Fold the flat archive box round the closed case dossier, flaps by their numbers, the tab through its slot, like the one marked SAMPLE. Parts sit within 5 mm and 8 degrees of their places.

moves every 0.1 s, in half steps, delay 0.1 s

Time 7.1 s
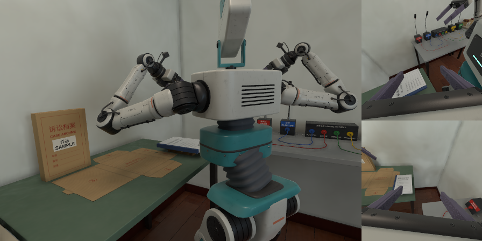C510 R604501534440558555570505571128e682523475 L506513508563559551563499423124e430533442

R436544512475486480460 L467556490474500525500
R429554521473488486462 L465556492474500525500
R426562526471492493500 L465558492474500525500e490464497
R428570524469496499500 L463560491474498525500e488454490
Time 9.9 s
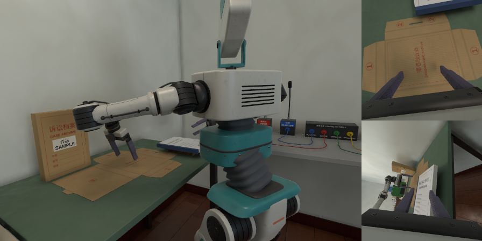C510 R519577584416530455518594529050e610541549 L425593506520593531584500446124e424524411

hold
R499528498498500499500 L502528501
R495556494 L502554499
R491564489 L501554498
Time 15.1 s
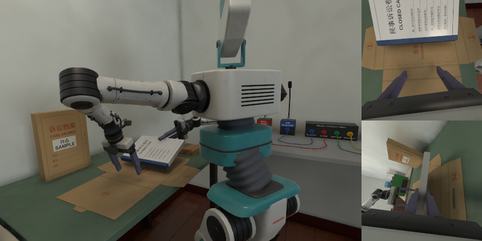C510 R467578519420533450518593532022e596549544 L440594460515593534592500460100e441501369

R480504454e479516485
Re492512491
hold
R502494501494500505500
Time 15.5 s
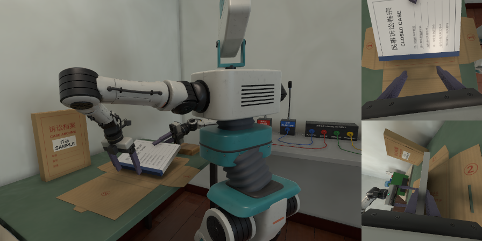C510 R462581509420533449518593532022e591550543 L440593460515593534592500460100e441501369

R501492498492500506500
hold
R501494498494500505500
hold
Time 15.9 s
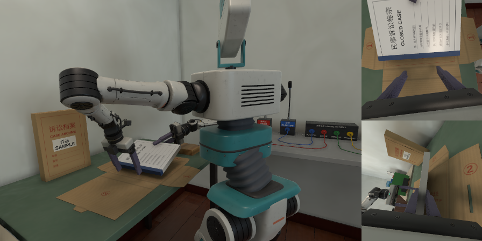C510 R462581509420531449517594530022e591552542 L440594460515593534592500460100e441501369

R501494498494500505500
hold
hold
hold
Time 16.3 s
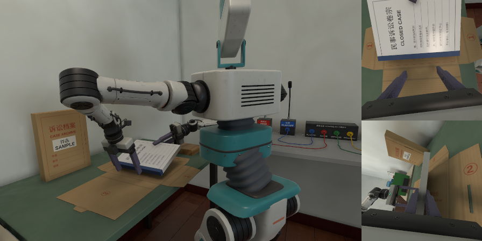C510 R462581509420530449516594530022e591552542 L440594460515593534592500460100e441501369

hold
R502492499
R501490496
hold
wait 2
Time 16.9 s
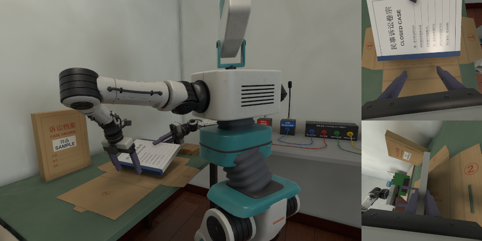C510 R462580509420530449516594530022e591552542 L440594460515593534592500460100e441501369

R497502489494500505500 L503526518500508500500
R494512479492498506500 L502550534500514500500
R492518479 L501550525500510500500
R494512486 L502532509
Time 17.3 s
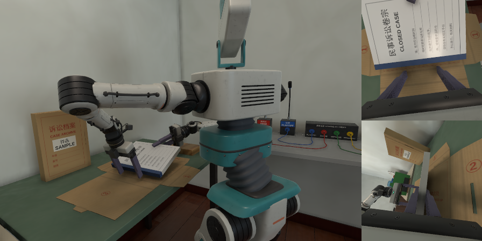C510 R461583506420529447515595529022e590554541 L440601465518593533589500454100e437505373

R497508489 L502514499
R499512489501500498533
R496504493506500495500
R496494493510500495534
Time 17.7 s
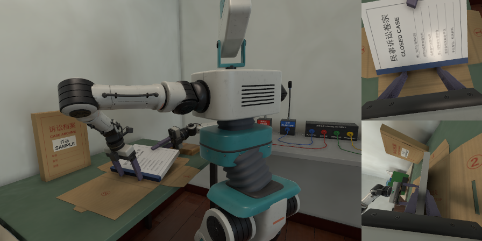C510 R460586504420531448517594531022e589555539 L440602465517593534589500454100e436507375

R498504493519500491500
R499520496527500487500 L502508499
R501524498527500485500
R503530503527500485500
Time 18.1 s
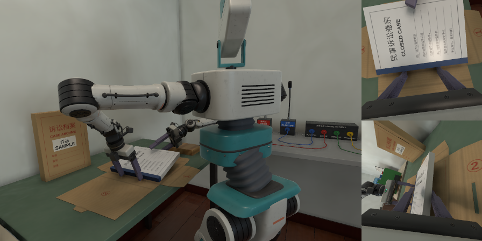C510 R460587503423545455524586545056e585544545 L440603465517593533589500454100e436507375

R505534510527500487500
R509530517524500488500
R512520524517500491500e486454506
R513512527510500495500e498474506
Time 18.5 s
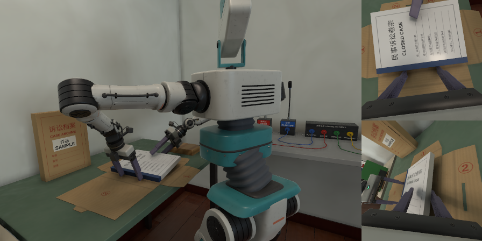C510 R461594506428560465532574560056e578530548 L440603465517593533589500454100e436507375

R514506529505500497500e515496507
R516500530505500497524
R516480524513498491500
R516468522524498482500
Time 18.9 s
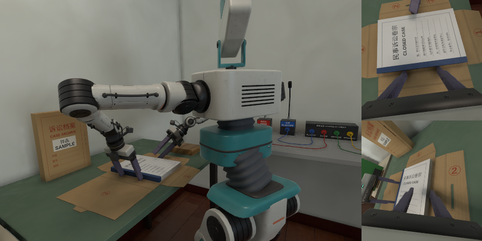C510 R465595511430564468534570563056e580527549 L440603465517593533589500454100e436507375

R521474519526496475500
R528490519524494470500
R532502518520492468500
R535506517518490468500
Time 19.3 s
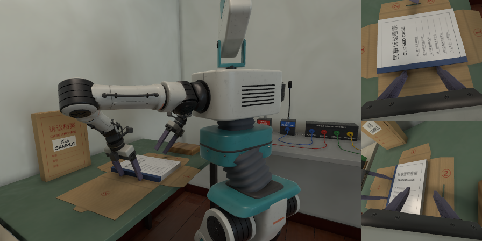C510 R470590516445581479542549576080e575510549 L440603465517593533589500454100e436507375

R535506517518492468500
R535506517518492468500
R535508517517492465500
R535508517517492465500
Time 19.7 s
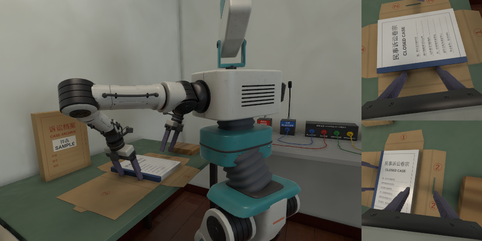C510 R478591520467594488547527584080e569503545 L440602465517593534589500454100e436507375

R535506517516492467500
R533504516515492469500
R519502512510494480500
hold
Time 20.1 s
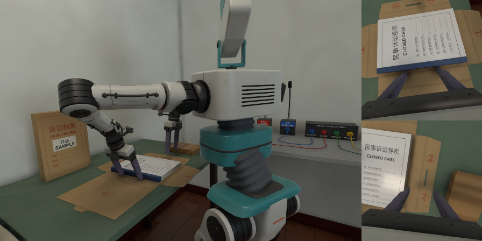C510 R485592523491600498545506589080e561499540 L440602465517593534589500454100e436507375

hold
R500500500
hold
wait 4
R498504501
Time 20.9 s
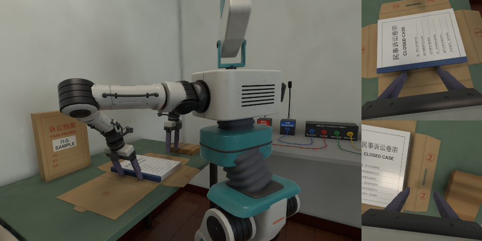C510 R485592523492600499545505589080e560499539 L440602465517593534589500454100e436507375

R498506501
hold
hold
R499532502497500491500
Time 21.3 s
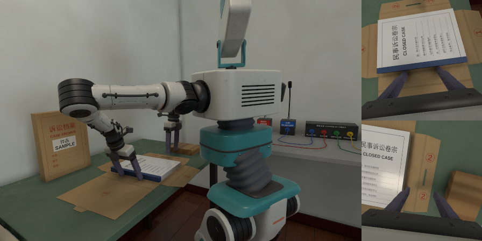C510 R485593524492600499545505589080e560500539 L440602465517593534589500454100e436507375

R501560502493500481500
R502554501494500486500
R501532498
R496516493
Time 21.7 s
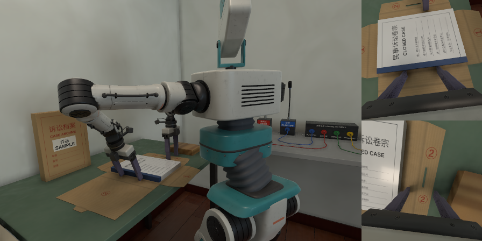C510 R485603524501600495545504589080e555508536 L440602465517593534589500454100e436507375

R493506489500500500500
R493500489
R495498490
R497492495
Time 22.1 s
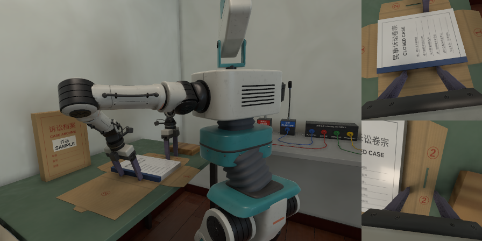C510 R485603523502600496546503589081e553509535 L440603465517593533589500454100e436507375

R497486495
R502492501498496501500
R507500506498492499500
R507508506499492498500
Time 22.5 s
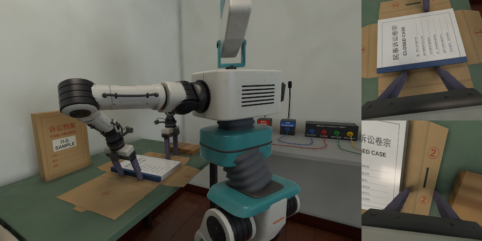C510 R485602523501600495544504590080e554508535 L440602465517593534589500454100e436507375

R501512502499494498500
R497508495
R494502492501500502500
R494500492505500512500
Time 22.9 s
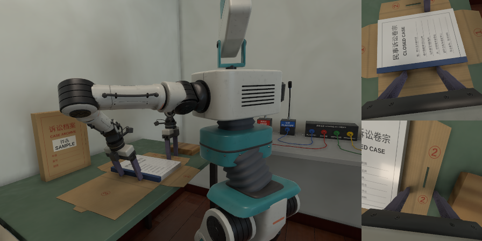C510 R486603523503600495541504591081e553509535 L440602465517593534589500454100e436507375

R495496494510500524500e525464520
R495492494512502529500
R495488494512502531500
R495486494512502531500
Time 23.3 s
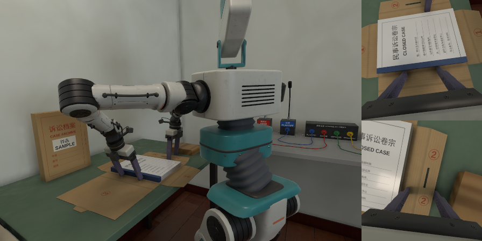C510 R485603523485599504541503591081e558503538 L440603465517593533589500454100e436507375

R493482494512504531500
R492480491510506528500
R493478489509508526500
R492474485510508524500
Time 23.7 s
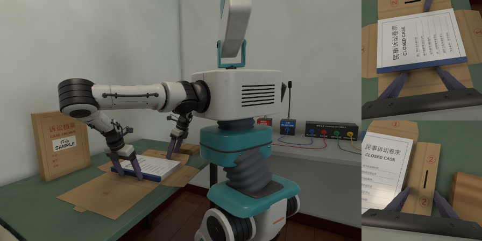C510 R484599522464592514544503590081e563494540 L440603465517593533589500454100e436507375

R491468483509506519500
R487458475500504513500
R484452468492500506500e507472496
R482450463482498505500e516472501
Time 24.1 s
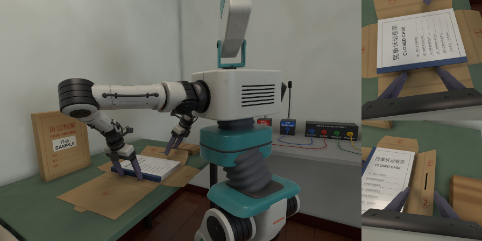C510 R482591519454586520547505588081e564490540 L440603465517593533589500454100e436507375

R480454461471498506500e526484510
R477460458465498506500
R474464455465496506500
R471472452467496507500
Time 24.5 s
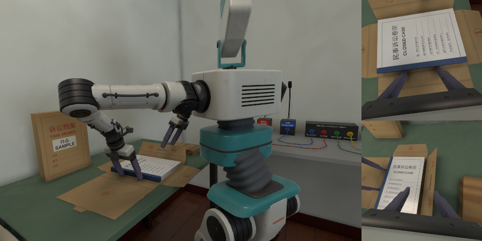C510 R478581510450587501545525585080e569487541 L440603465517593533589500454100e436507375

R469480449467496507500
R469490445471496506500
R469502445477496506500
R469518449479496506500
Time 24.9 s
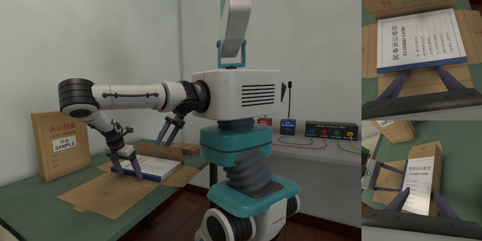C510 R472578499447582479542546578080e570493544 L440602465517593533589500454100e436507375

R475532457482498505500
R485546473486500504500
R493548481493498504500e487530496 L502508499500500500500
R506502487499494502500e502496501
